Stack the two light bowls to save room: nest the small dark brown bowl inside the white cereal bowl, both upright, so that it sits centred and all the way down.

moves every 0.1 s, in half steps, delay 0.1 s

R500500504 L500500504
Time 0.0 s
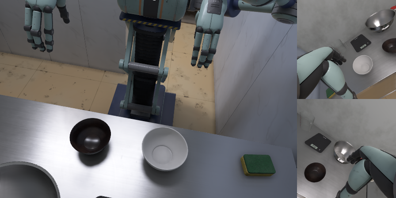C552 R451587368499600500483500401096t515488623i521606624m504606625r487607622e406575448 L543597373500600501516499599096t515512623i521394624m504394625r487393622e622580418

L488506502498500502500t500497501i500503501m500504500r500504500
L468516499492502504500t500493501i500507501m500507500r500507500
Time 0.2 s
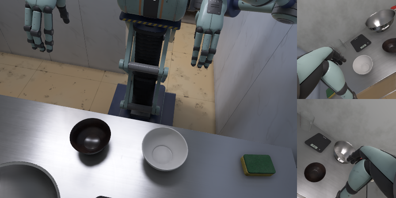C552 R451587368499600501483500401096t515488623i521606624m504606625r487607622e406575448 L543597373500600501516499599096t515512623i521394624m504394625r487393622e622580418

L446526493488504504500t500490501i500510501m500510500r500510500
L428536492484504506500t500489500i500510500m500511500r500510500
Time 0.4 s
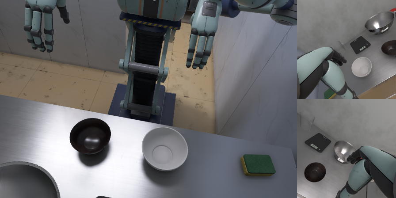C552 R451587368499600501483500401096t515488623i521606624m504606625r487607622e406575448 L539599372498600497517503598093t515507624i521400626m504399625r488399622e621580417

L416544490482504510500t500490500i500510500m500511500r500511500
L408548490480506511500t500489500i500510500m500511500r500511500
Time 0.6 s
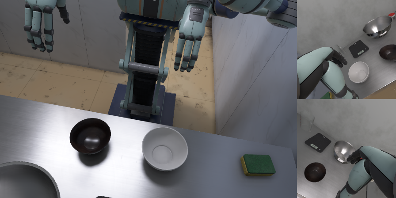C552 R451587368499600501483500401096t515488623i521606624m504606625r487607622e406575448 L530604371496599491518510598079t515500624i521407625m504406625r488405622e617581414

L406550488478506511500t500489500i500511500m500511500r500511500e439522462
L404550489478506511500t500489500i500511500m500511500r500511500
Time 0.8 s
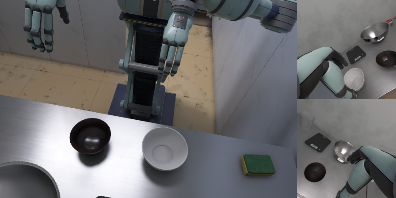C552 R451587368499600501483500401096t515488623i521606624m504606625r487607622e406575448 L520610369492598484520518596066t515494624i521413626m504413625r488412622e612584410

L404550489478506511500t500489500i500511500m500511500r500511500
L402552489478506513500t500496500i500502500m500501500r500506500
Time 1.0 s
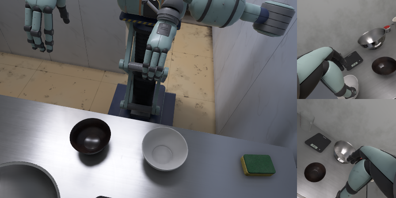C552 R451587368499600501483500401096t515488623i521606624m504606625r487607622e406575448 L509615367488596476521526594052t515487624i521420626m504420625r488419622e605585407

L404554489478506513500t501485498i500508499m500504499r500505500
L408554488478506511500t500501500i500503500m500502500r500501500e423546472
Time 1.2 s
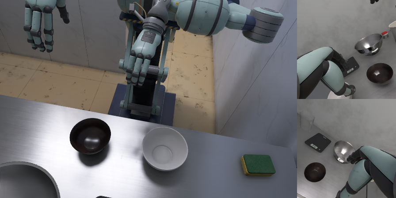C552 R451587368499600501483500401096t515488623i521606624m504606625r487607622e406575448 L498621365483593469522534591046t515483624i521423626m504422625r488424622e597589403

L410560488478506511500t500499500m500504500r500502500e423552476
L414566490478506511500t500495500i500504500m500502500e427560480
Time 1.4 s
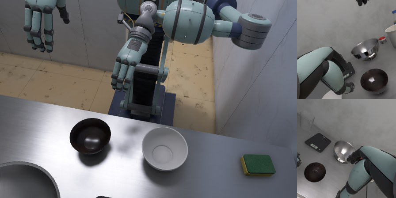C552 R451587368499600501483500401096t515488623i521606624m504606625r487607622e406575448 L488627363479590462522542588038t516479624i521427625m504424625r488425622e589593400

L428570492482504510500t501482496i500510498m500504499e434562486
L446568493486504508500t500498500i500501500m500501500
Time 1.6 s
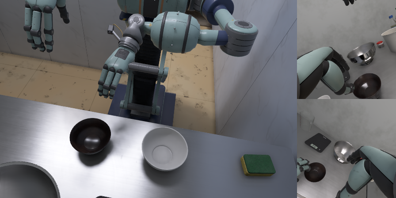C552 R451587368499600501483500401096t515488623i521606624m504606625r487607622e406575448 L478635362475586456523550584034t516477624i521429625m504426625r488426622e581598398

L466560497490502504500t499507501i500495500
L484546498496500502500i500493501
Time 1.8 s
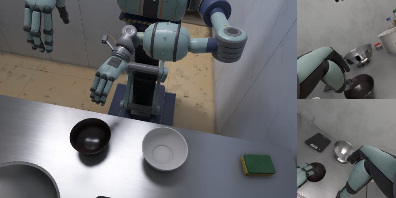C552 R451587368499600501483500401096t515488623i521606624m504606625r487607622e406575448 L473642361472583452522554581027t516471623i521432625m504427625r488426622e575604397

L494528502
hold
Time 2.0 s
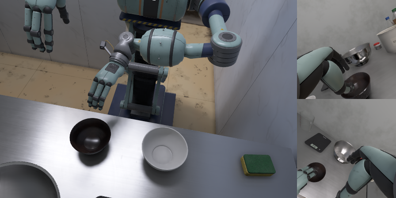C552 R451587368499600501483501401096t515488623i521606624m504606625r487607622e406575448 L471647360472583452522555581037t515479624i521427625m504427625r488426622e573608397

hold
hold
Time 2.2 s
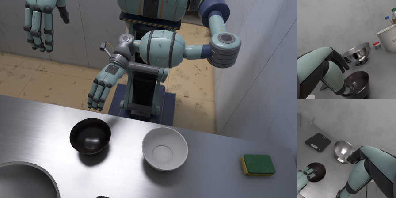C552 R451587368499600501483500401096t515488623i521606624m504606625r487607622e406575448 L471648361472583452522555581038t515480624i521426625m504427625r488426622e573609397

hold
hold
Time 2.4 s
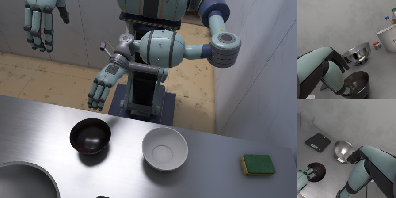C552 R451587368499600501483500401096t515488623i521606624m504606625r487607622e406575448 L471648361472583452522555581038t515480624i521426625m504427625r488426622e573609397

L502496504
hold
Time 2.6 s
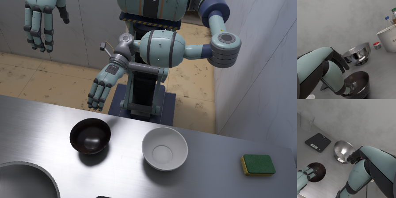C552 R451587368499600501483500401096t515488623i521606624m504606625r487607622e406575448 L471647361472583452522555581038t515480624i521426625m504427625r488426622e573609397

L500498504
hold
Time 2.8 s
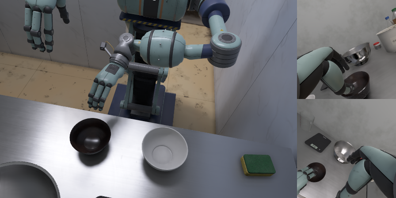C552 R451587368499600501483500401096t515488623i521606624m504606625r487607622e406575448 L471647361472583452522555581038t515480624i521426625m504427625r488426622e573609397

hold
L502518500t500497500i500502500m500502500r500502500
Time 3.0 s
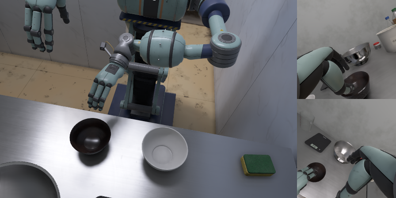C552 R451587368499600501483500401096t515488623i521606624m504606625r487607622e406575448 L471647361472583452522555581038t515480624i521426625m504427625r488426622e573609397

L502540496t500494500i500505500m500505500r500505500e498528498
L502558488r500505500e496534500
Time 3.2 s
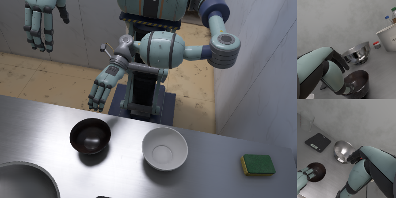C552 R451587368499600501483500401096t515488623i521606624m504606625r487607622e406575448 L472650360472583452522555581036t515479624i521427625m504428625r488427622e573610397

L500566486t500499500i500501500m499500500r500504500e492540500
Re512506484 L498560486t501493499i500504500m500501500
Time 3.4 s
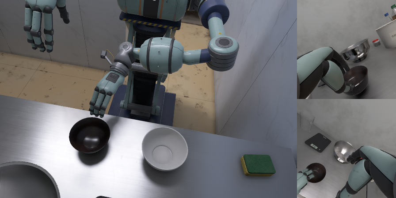C552 R451587368499600501483500401096t515488623i521606624m504606625r487607622e406575448 L472657358472583452522555581029t515475624i521431625m504431625r488430622e573613397

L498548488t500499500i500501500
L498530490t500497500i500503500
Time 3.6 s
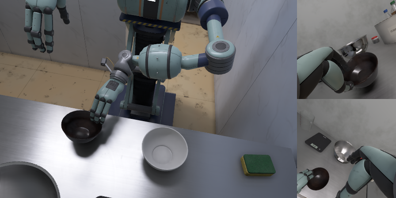C552 R451587368499600501483501401096t515488623i521606624m504606625r487607622e406576448 L471663357472583452522555581025t515472624i521432625m504430625r488432622e572617397

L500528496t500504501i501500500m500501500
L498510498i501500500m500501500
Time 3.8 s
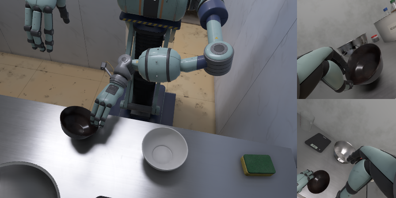C552 R451587368499600501483500401096t515488623i521606624m504606625r487607622e406575448 L471667356472583452522555581024t515471624i521433625m504432625r488432622e571619397

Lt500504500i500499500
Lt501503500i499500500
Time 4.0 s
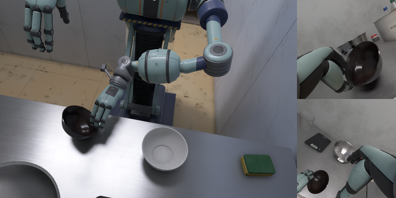C552 R451587368499600501483500401096t515488623i521606624m504606625r487607622e406576448 L471668355472583452522555581026t514473624i522433625m504432625r488432622e571620397

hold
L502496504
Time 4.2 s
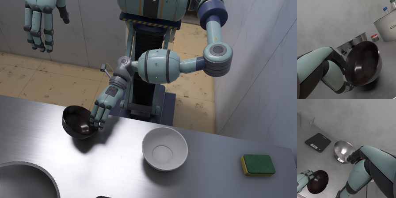C552 R451587368499600501483500401096t515488623i521606624m504606625r487607622e406576448 L471668355472583452522555581028t515475624i521432625m504432625r488432622e571620397

L502486506
L502472508t500499500
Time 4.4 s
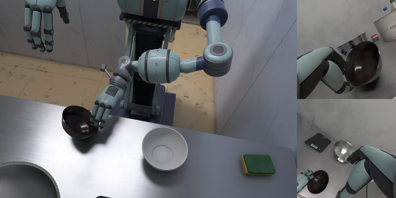C552 R451587368499600501483500401096t515488623i521606624m504606625r487607622e406576448 L471667356472583452522555581028t515476624i521433625m504432625r488432622e571620397

L502456512
L504444516
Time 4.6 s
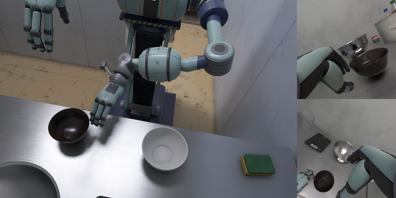C552 R451587368499600501483501401096t515488623i521606624m504606625r487607622e406576448 L471664356472583452522555581028t515475624i521433625m504432625r488432622e572619397

L504438516t500499500
Re512506484 L502438516e504468500
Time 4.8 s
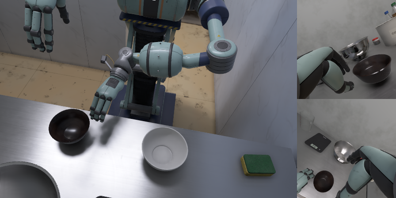C552 R451587368499600501483500401096t515488623i521606624m504606625r487607622e406576448 L472657358472583452522555581027t515475624i521433625m504432625r488432622e573616397

L502448514e504472500
L502462512e504484500
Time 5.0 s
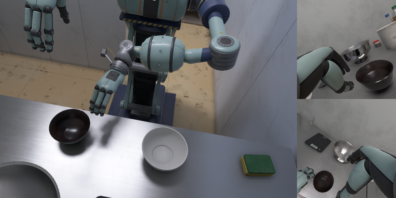C552 R451587368499600501483500401096t515488623i521606624m504606625r487607622e406576448 L472651359471583452522555581027t515474624i521433625m504432625r488432622e573612397

L502482508e502496500
hold
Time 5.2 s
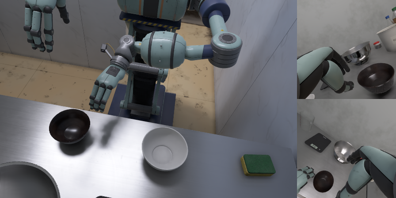C552 R451587368499600501483500401096t515488623i521606624m504606625r487607622e405575448 L472648360472583452522555581026t515474624i521433625m504432625r488432622e574609397

hold
L500496502
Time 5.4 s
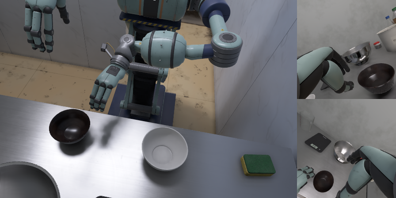C552 R451587368499600501483501401096t515488623i521606624m504606625r487607622e405576448 L472648360472583452522555581026t515474624i521433625m504432625r488432622e574609397

L498498504
L484500510
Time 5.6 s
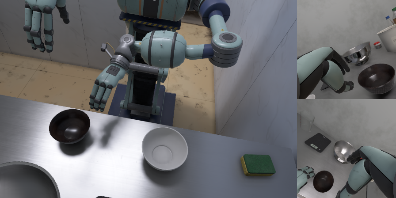C552 R451587368499600501483501401096t515488623i521606624m504606625r487607622e406576448 L472648360472583452522555581026t515474624i521433625m504432625r488432622e574609397

L466504519
L451508525
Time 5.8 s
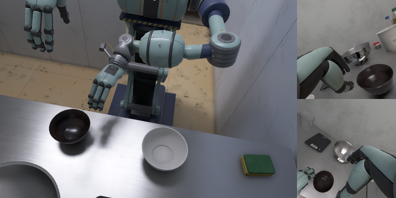C552 R452587368499600501483500401096t515488623i521606624m504606625r487607622e406576448 L470648361472583452522555581026t515474624i521433625m504432625r488432622e572609397

L441512530e440516506
L435522532e432518510
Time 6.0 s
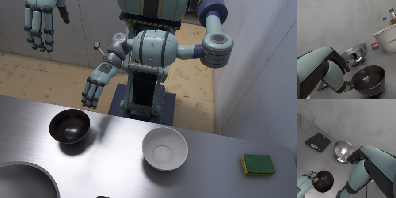C552 R451587368499600501483500401096t515488623i521606624m504606625r487607622e406576448 L464649363472583452522555581026t515474624i521433625m504432625r488432622e567610397

L439532528e436526512
L460548513e456540511
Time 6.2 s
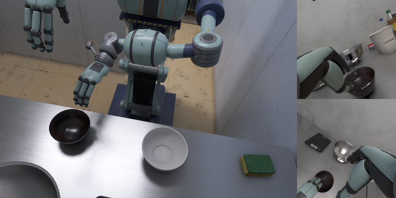C552 R451587368499600501483500401096t515488623i521606624m504606625r487607622e405575448 L457652366472583452522555581026t515474624i521433625m504432625r488432622e559611398

L484556496e478544507
L496552488e492538504
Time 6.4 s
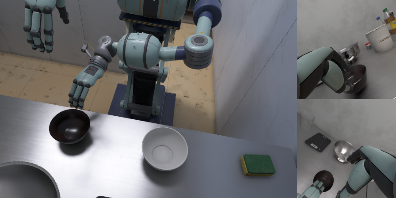C552 R451587368499600501483500401096t515488623i521606624m504606625r487607622e406576448 L453657367472583452522555581026t515474624i521433625m504432625r488432622e554615399

L500550490e494540504
L498524490e500518502
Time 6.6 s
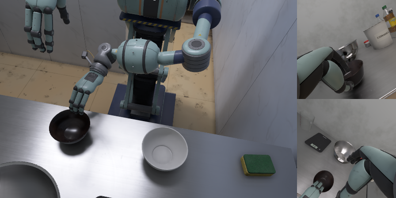C552 R451587368499600501483501401096t515488623i521606624m504606625r487607622e405576448 L453664365472583452522555581026t515474624i521433625m504432625r488432622e553619400

L498518496
L500510500
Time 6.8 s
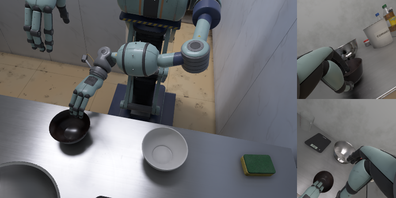C552 R451587368499600501483500401096t515488623i521606624m504606625r487607622e406575448 L452667364472583452522555581026t515474624i521433625m504432625r488432622e553620400

hold
R502498504
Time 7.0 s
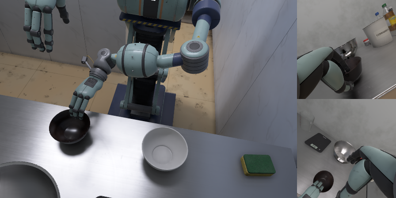C552 R451587368499600501483501401096t515488623i521606624m504606625r487607622e406576448 L452667364472583452522555581026t515474624i521433625m504432625r488432622e552621400

hold
Lt500499500i500502500m500501500r500502500
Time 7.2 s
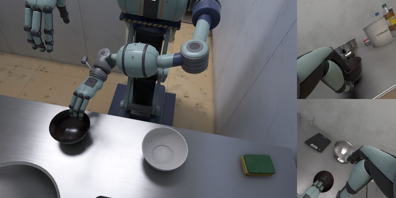C552 R451587368499600501483500401096t515488623i521606624m504606625r487607622e406576448 L452667364472583452522555581026t515474624i521433625m504432625r488432622e552621400

Lt500496500i500505500m500504500r500505500
Lm500504500r500505500
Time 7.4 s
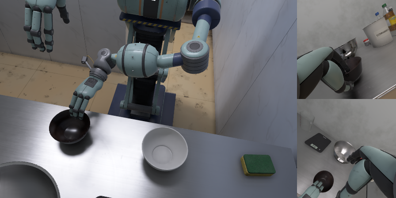C552 R451587368499600501483500401096t515488623i521606624m504606625r487607622e406576448 L452667364472583452522555581025t515474624i521434625m504433625r488433622e552621400

Lt500496500i500505500m500505500r500505500
Lt500496500i500505500m500505500r500505500
